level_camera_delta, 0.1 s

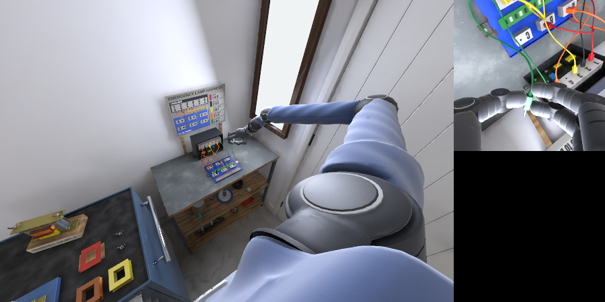R 42 694 876, -52 79 32, -85 -51 -11, 5, tips 0 -15 158, 15 12 160, -15 12 160. Base. Head -41 41. Camera 1642, 0 67 75, 100 0 0

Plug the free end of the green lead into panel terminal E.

R498490474492525528495t500503499i500499499m500498499 B500500500
